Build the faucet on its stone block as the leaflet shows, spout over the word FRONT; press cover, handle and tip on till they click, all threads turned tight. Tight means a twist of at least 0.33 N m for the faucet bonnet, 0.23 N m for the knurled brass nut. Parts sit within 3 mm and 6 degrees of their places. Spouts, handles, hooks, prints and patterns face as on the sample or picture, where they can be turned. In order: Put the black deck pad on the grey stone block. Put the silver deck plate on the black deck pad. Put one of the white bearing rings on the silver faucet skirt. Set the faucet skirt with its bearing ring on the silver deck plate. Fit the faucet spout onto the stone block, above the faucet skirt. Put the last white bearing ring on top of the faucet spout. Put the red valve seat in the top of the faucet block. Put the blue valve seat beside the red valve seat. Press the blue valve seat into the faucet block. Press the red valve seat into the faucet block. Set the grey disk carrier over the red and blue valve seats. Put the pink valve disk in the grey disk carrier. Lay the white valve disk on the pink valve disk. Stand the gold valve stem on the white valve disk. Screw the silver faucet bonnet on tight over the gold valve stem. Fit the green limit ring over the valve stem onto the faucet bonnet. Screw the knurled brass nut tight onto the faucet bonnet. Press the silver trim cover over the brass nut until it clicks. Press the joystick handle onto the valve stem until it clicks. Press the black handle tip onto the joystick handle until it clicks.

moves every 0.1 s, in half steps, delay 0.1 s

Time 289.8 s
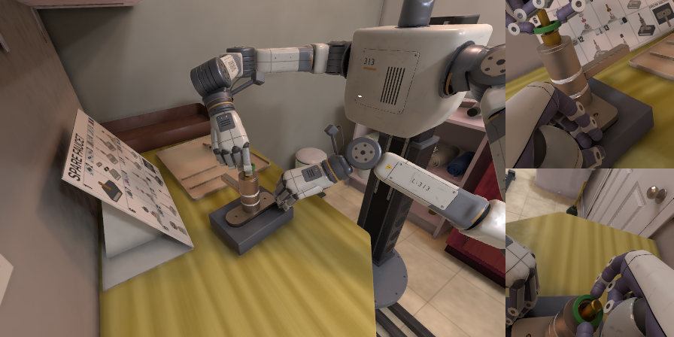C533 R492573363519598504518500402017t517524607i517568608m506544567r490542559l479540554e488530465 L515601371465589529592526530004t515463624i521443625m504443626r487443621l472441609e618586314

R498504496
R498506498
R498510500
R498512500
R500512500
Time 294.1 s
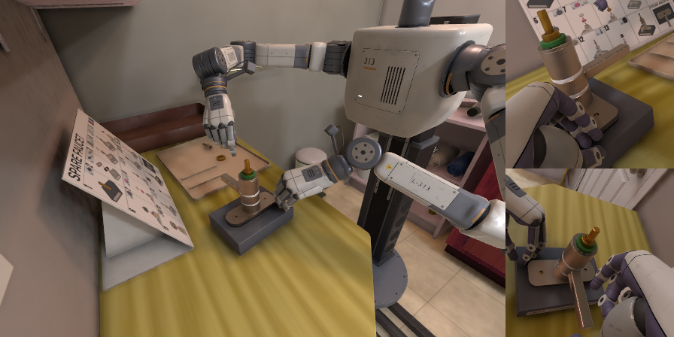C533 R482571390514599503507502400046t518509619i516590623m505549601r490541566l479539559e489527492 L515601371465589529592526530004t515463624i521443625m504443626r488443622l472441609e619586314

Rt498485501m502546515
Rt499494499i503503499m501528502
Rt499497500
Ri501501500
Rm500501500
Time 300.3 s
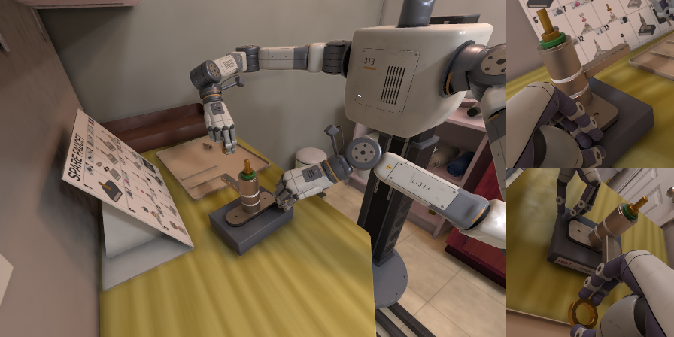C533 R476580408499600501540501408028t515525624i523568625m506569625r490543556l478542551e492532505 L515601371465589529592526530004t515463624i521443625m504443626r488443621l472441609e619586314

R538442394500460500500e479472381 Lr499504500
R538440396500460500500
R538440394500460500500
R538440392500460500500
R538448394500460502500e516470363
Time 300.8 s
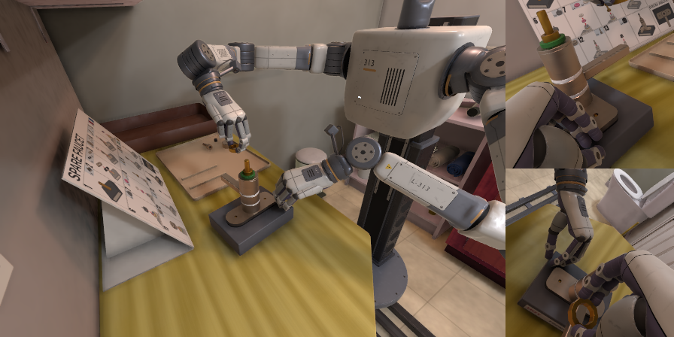C533 R485566384499600500568501427028t515525624i523568625m506569625r490543556l478542551e487527476 L515601371465589529592526530004t515463624i521443625m504443626r487443622l472441609e618586314

R534476406500462502500
R527512425500468502500
R514544455502480500500 Lr501503499
R503556480
R498542498
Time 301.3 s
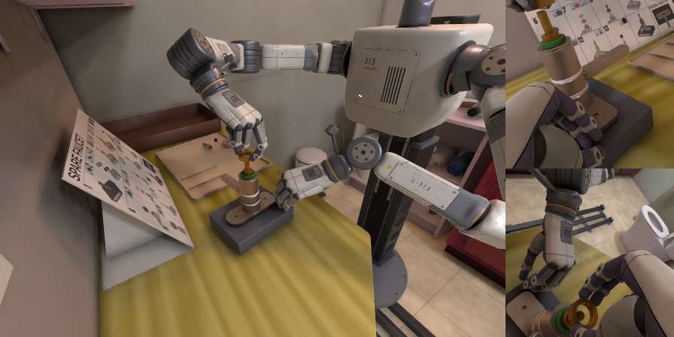C533 R493563363498600501586502449028t515525624i523568625m506569625r490543556l478542550e492525449 L515601371465589529592526530004t515463624i521443625m504443626r487443622l472441609e618586314

R498520502
Lr500503499
hold
hold
R500502500
R500504500502500498500
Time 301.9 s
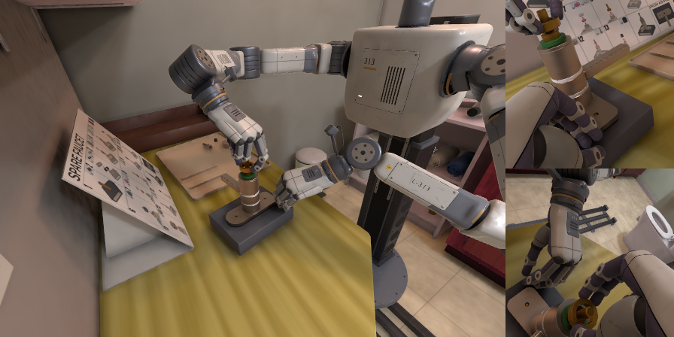C533 R493568363498600501586502449028t515525624i523568625m506569625r490543556l478542551e492528449 L515601371465589529592526530004t515463624i521443625m504443626r488443621l472441609e619586314

R500506500
R500508498
R500510498
R500512500 Lr499504500
hold
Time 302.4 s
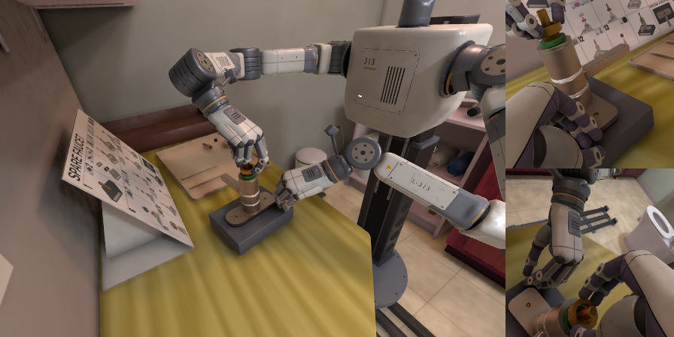C533 R493570363499600502586502449028t515525624i523568625m506568625r490543556l478542550e492529449 L515601371465589529592526530004t515463624i521443625m504443626r488442621l472441609e619586314

Rm500494498
R498504498
hold
Lr501503499
R498504498500506500500t500517495i499493498m500492498l501500501
R498504498500542500500t502528490i499487496m500487496r500500501e488488545
R498504498500582502500t503534486i498484494m499484494
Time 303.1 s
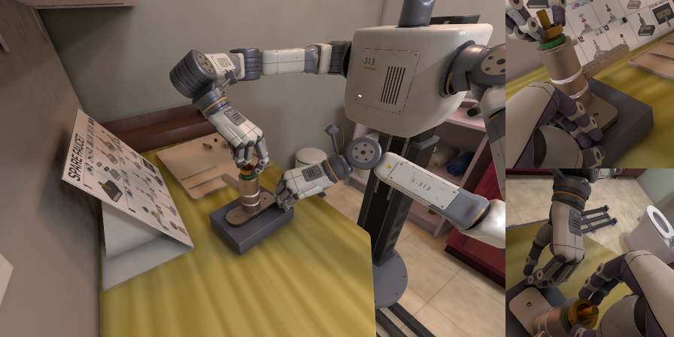C533 R493570363499600502586502448028t515525624i523567625m506569625r490543556l478542551e492530449 L515601371465589529592526530004t515463624i521443625m504443626r488443621l472441609e619586314

R500504498500606500500t503536485i498483494m499482493 Lr500503500
R500504496500610500500t503535486r500500499e489454579
R498504496498604500500e498434558
R498504496498598500500
R498504496498592500500e515420517
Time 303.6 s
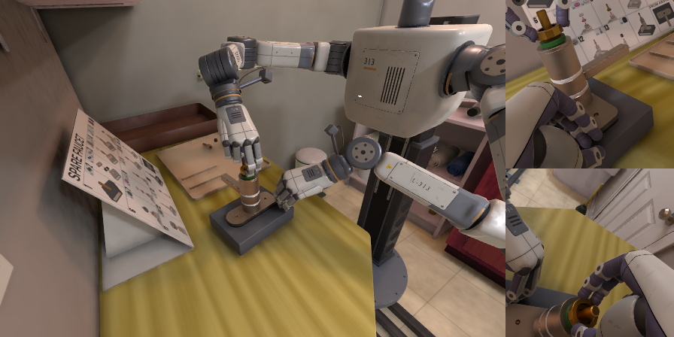C533 R493570363500600503527503404026t515526624i524566625m506568625r490543556l478542551e489520465 L515601371465589529592526530004t515463624i521443625m504443626r488443622l472441609e619586314

R498504496498590500500
R498504496498590500500t503534487i497484495
R498506496500594500500e513472471
R496506496500602500500
R496506496500612500500t504533487m499483494l500500499
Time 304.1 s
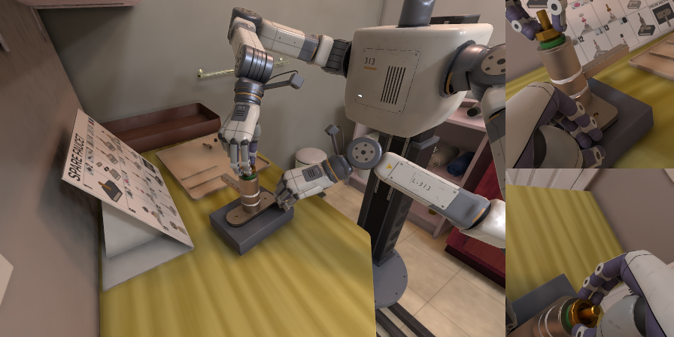C533 R493570363502600502455502411026t514527624i524566625m506569625r490543556l478542551e493505465 L515601371465589529592526530004t515463624i521443625m504443626r488443622l472441609e619586314

R496504498498614502500
R496504498500616502500
R494504498500618502500t505532488i498485495e540488402
R494504498500618500500
R496504498500616502500
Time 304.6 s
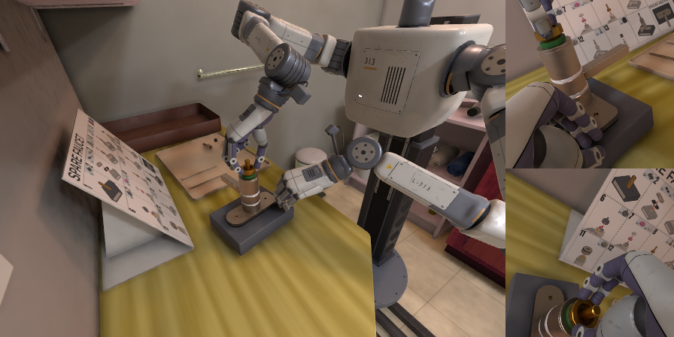C533 R493571363502600499400502491026t514526624i524566625m506568625r490543556l478542550e501502442 L515601371465589529592526530004t515463624i521443625m504443626r488443622l472441609e619586314

R496506498502616502500e542522410
R496504498502618502500e535550416 Lr499503499
R496504498502618500500t504531488i497486495m500484494e525576427
R496506500500618500500e529566433
R498506502502616500500i498486496e549522434 Lr500503499
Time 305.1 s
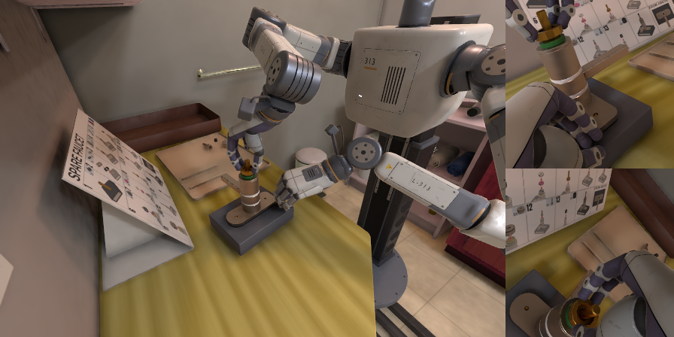C533 R493571363500600498428502569026t514526624i524566625m506568625r490543556l478542550e507510427 L515601371465589529592526530004t515463624i521443625m504443626r487442622l472441609e618586314

R498506502502614500500t505531488e565492433
R498504500502588500500t505533488e558490448
R498504498500550502500
R498504498 Lr501503500
Rt505531488
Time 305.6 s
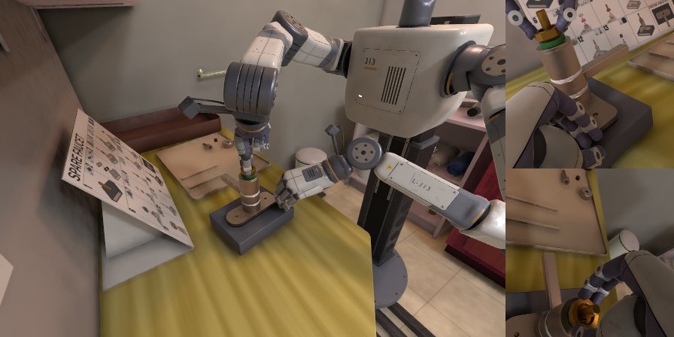C533 R492571363499600499496501600026t514526624i524566625m507568625r490543556l478542550e518512414 L515601371465589530592526530004t515463624i521443625m504443626r487442621l472441609e619586314

hold
R498502498t505530489
hold
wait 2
R498502498
Lr499502500
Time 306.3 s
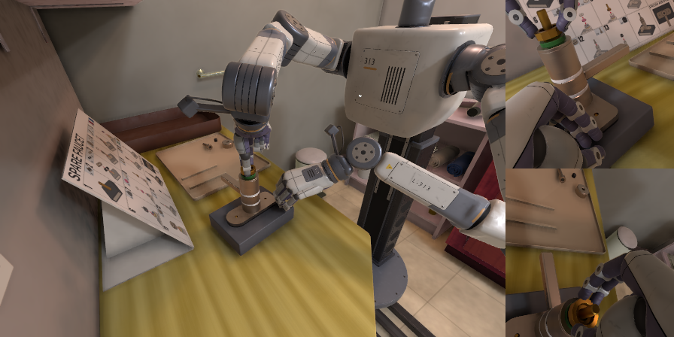C533 R492571363498600499497501600026t515526624i524566625m507568625r490543556l478542550e518512414 L515601371465589529592526530004t515463624i521443625m504443626r488443621l472441609e619586314

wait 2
R498504498500492500500t504527491i498487496m499486495
R498506498500480500500t502513497i499494498m500493498e490496510
R498506500500452498500t500499500i500501500m500501500e473496523
R496506500502424498500t499498500i500502500m500503500e458500542 Lr500502500
R496506498502398498500t499496500i500504500m500505500e442510558
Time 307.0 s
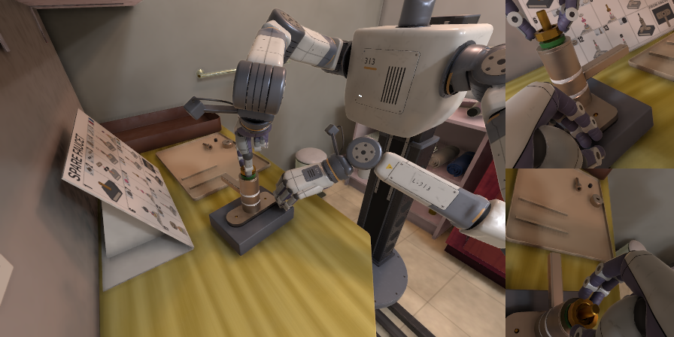C533 R493571363499600498477502597030t516524624i524568625m506569625r490543556l478542550e516511416 L515601371465589530592526530004t515463624i521443625m504443626r487443622l472441609e619586314

R498504498500386500500t499494500i500506500m500507500r500499502l500499501e439508569
R500502498498380500500m500503500r500498506l501498505e449478574
R500500500498380500500r500499505l500499504
R500500500500380500500t500501500r500499503l500500504
R502502500502380500500t500501500r500498504l500499504
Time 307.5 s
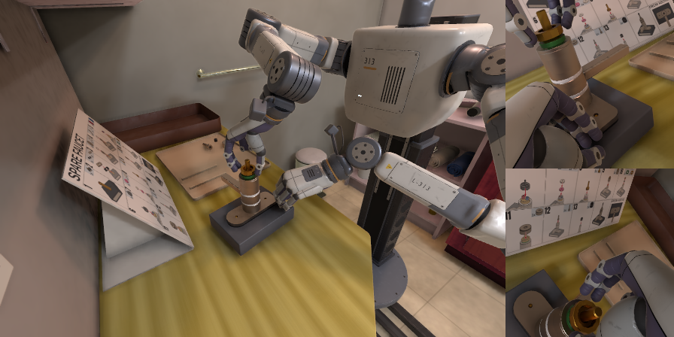C533 R492571363501600498405502531041t515518624i524574625m506575625r490541561l478540555e502507436 L515601371465589529592526530004t515463624i521443625m504443626r487443622l472441609e619586314

R500502500500380500500l501499504 Lr500501500
R500502500500380500500
R500502500500380500500r500500502e462516602
R500502498500380500500l500500501
R498502498498388500500r500501501e475528581
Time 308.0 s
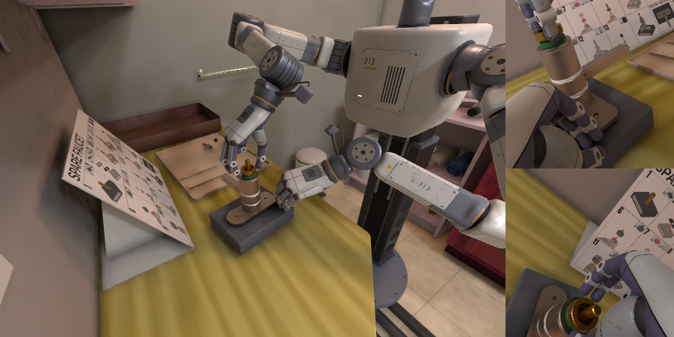C533 R493572363501600501417501445040t515519624i524574625m506575625r490539565l479539559e494508454 L515601371465589529592526530004t515463624i521443625m504443626r487443621l472441609e619586314

R498504500498396498500
R496502500498402498500 Lr500500501
R496502498500404498500
R496502498500408498500e490546508
R498504498498408498500
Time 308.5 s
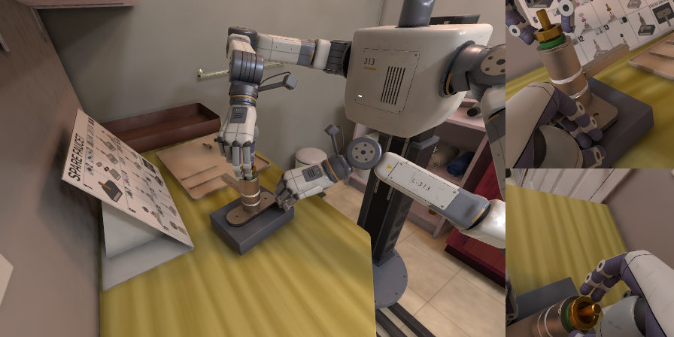C533 R493572363501600501485501401040t515519624i524574625m506575625r490540566l479539560e489516468 L515601371465589529592526530004t515463624i521443625m504443626r488443621l472441609e619586314

R498504498498408500500e495552478
R498504498498402500500 Lr500500501
R498502498500392500500
R500504498500382500500e518536407 Le504502500
R500502498498378500500 Lr499499501
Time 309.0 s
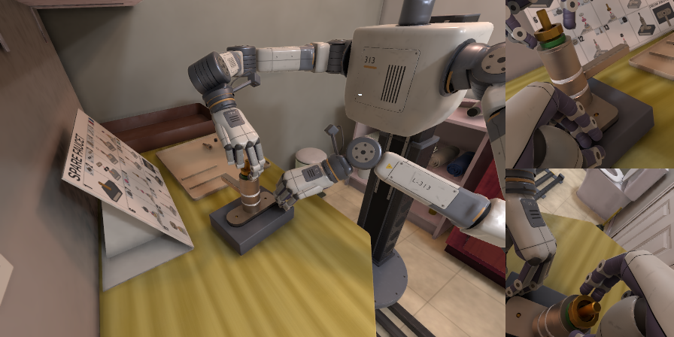C533 R493572363501600501561500421040t515519624i524574625m506575625r490540566l479539560e488529461 L515601371465589529592526531004t515463624i521443625m504443626r488443621l472441609e619585314

R500502498498380500500
R500504500500380500500
R500502500500398500500
R500500498502438500500
hold
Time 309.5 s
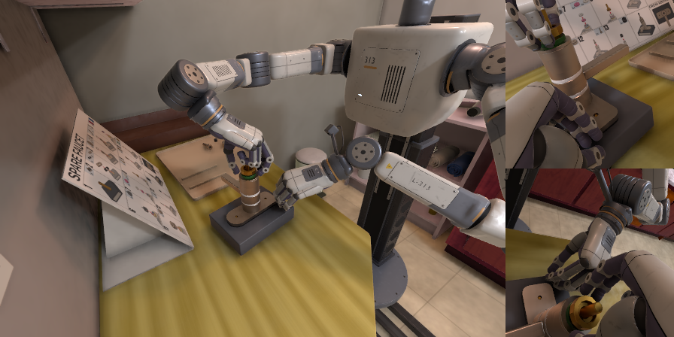C533 R493572363502600499600498503040t515519624i524574625m506575625r490540566l479539560e500531431 L515601371465589530592526530004t515463624i521443625m504443626r488443621l472441609e619585314

hold
hold
Lr500499501
hold
R498502498
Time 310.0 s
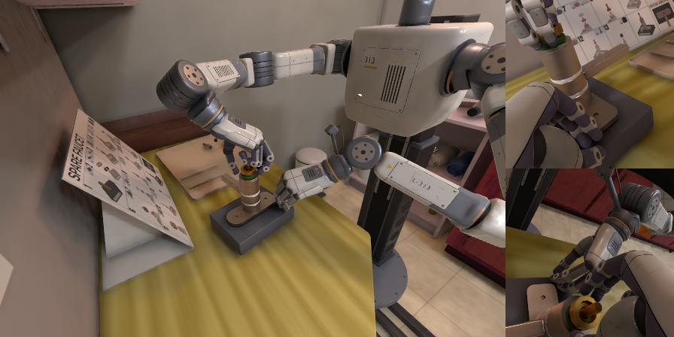C533 R493572363501600500600499504040t515519624i524574625m506575625r490540566l479539560e501531430 L515601371465589529592526530004t515463624i521443625m504443626r488443621l472441609e619585314

hold
R496502498
Lr499498502
R498502498
hold
Rt500505500i499495500m500495500
R500500500i499496500m500496500
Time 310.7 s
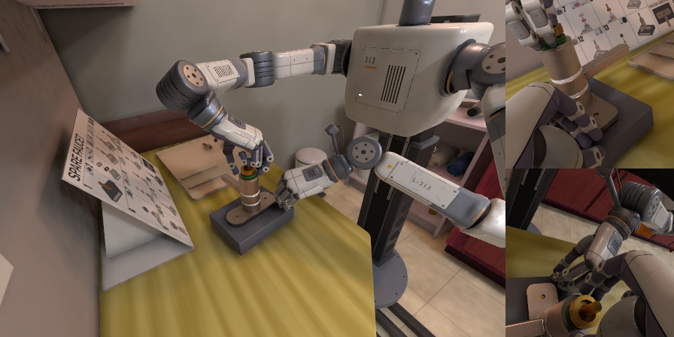C533 R493572363501600500600499504040t515519624i524574625m506574625r490540566l479539560e501530430 L516601371465589529592526530004t515463624i521443625m504443626r488443622l472441609e619585314

R502498500498500500500t501513498i499494499m500494498r500500499l500500499e494492510
Rt500504500i500495500m500495500r500500501l501500500 Lr499498501
R500500500500504500500t500498500i500501500r500500501
R500500498500538500500t501510498i500496499m500496499r500500499
R498502498500578502500t503525493i499489497m500491496r500500497l500500498
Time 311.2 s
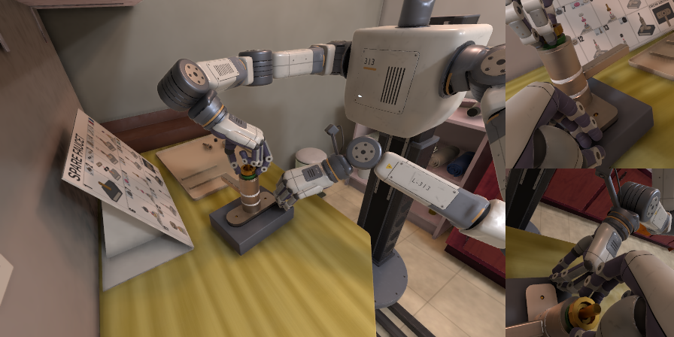C533 R493572363500600500600500497031t515522624i523569625m506567625r490540566l479539560e499530433 L516601371465589530592526530004t515463624i521443625m504443626r487442622l472441609e618586314

R496500500500606500500t504534488i498485496m499487494e443508620 Lr499499501
R498500502498614498500t505534487i498484495m499486494r500500497l500500497 Le504502502
R500500500498618498500r500500497e463484624
R502500500498616500500t506534486i498481494m500484493r500500497l501501498 Le500508500
R502498498500610500500r500500497l501501498
